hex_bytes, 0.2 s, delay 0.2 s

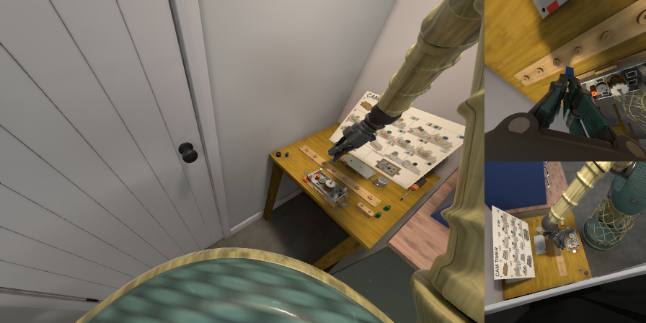R 426 503 544, -35 93 10, -26 1 -97, 6. Camera 1414, 0 72 70, 100 0 0

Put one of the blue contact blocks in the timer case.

79EA127E77087FF58EFF8
